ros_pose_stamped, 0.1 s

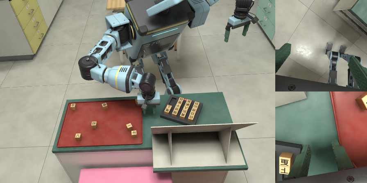R 524 -278 79, -1 -1 -100, -42 -91 1, 40. L 413 312 282, 0 0 -100, 0 -100 0, 110. Base. Camera 1286 -592 1056, -67 23 -71, 40 91 -8
right_pose: {position: {x: 0.5242, y: -0.2778, z: 0.0792}, orientation: {x: 0.976, y: -0.216, z: -0.004, w: 0.005}}
right_gripper: {position: 0.0400}
left_pose: {position: {x: 0.4132, y: 0.3117, z: 0.2817}, orientation: {x: 1.000, y: 0.001, z: 0.001, w: 0.000}}
left_gripper: {position: 0.1100}
base: {forward: 0.0000, left: 0.0000, turn_left: 0.000}

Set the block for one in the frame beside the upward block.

right_pose: {position: {x: 0.5273, y: -0.3338, z: 0.0762}, orientation: {x: 0.993, y: -0.117, z: -0.003, w: 0.005}}
left_pose: {position: {x: 0.4133, y: 0.3118, z: 0.2815}, orientation: {x: 1.000, y: 0.001, z: 0.000, w: 0.000}}
base: {forward: 0.0000, left: -0.0002, turn_left: 0.000}
